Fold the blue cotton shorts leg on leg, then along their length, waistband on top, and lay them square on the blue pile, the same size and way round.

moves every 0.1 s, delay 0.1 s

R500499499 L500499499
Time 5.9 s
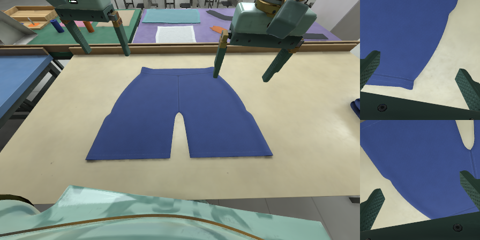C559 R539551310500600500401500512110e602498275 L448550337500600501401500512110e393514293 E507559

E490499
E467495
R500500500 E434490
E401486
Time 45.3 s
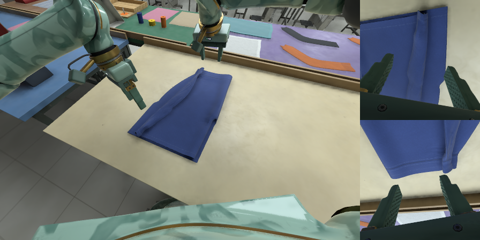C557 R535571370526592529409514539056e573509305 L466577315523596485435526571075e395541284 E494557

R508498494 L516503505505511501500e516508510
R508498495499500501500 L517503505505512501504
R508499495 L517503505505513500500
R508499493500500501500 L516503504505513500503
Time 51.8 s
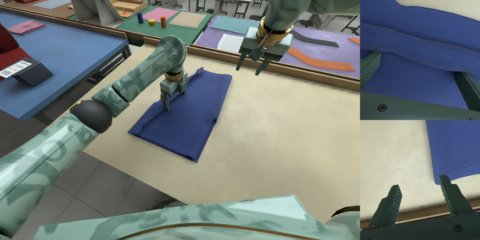C557 R563568345511596527408500540056e613509285 L495603340500600500559500581109e443566293 E494557

L496499503
L496500503
L497500502
hold
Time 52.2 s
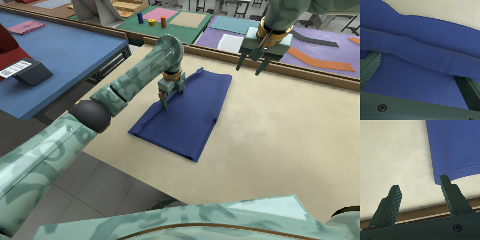C557 R563568345511596527408500540056e613509285 L493603341500600500559500581109e442566293 E494557

hold
hold
hold
hold
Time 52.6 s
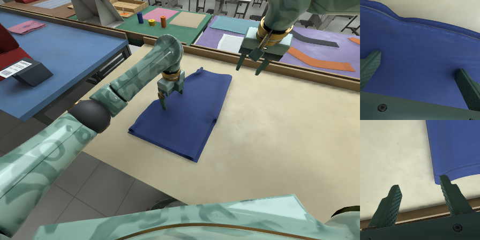C557 R563568345511596527408500540056e613509285 L493603341500600500559500581109e442566293 E494557

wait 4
R495503507500500500493 L499493499
R490507514501500500484 L498487498500500500497
R486510519 L497485497
R484511521502500499490 L496484495500500500495
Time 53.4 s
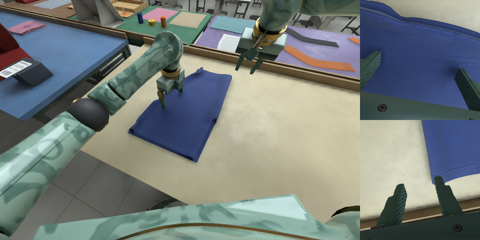C557 R561569348511596527408500540040e610509288 L492600341500600501559500581106e441564293 E494557

R484513523 L494485493
R484515525502500499490 L493488490499499500487
R484516527502499499500 L489493486499498500500
R485516528503499499490 L485497479499498501478
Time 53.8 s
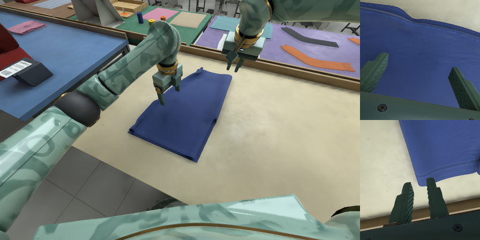C557 R554575358513595529408500540020e601512296 L490594338500600500558500581088e436560295 E494557

R486516528504500499500 L479499470498497501500
R487516528504500499496 L474500463497495501477
R488517526503500499500 L472500459497495501500
R489517525503500499495 L472500458497495501484
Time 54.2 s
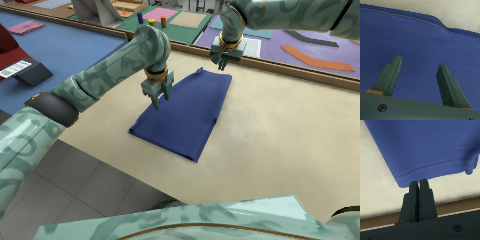C557 R548583371515593533408501540002e590517303 L481594326499600499554501584043e421559293 E494557

R489517522 L474499461497496501500
R490519519 L476500466498498501492
R491520516 L481505474
R491521513 L485511481499500500495e484511487
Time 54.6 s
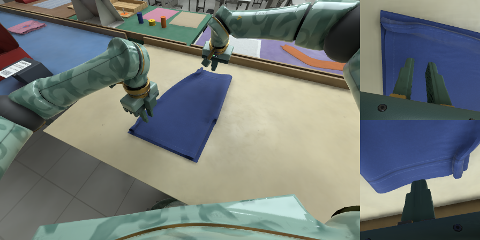C557 R543591381516592535408501540000e580524308 L470594310498600497549504587019e405556287 E494557

R493520510 L489515486e489516487
R494518508 L491517489
R497510504 L495511493
hold
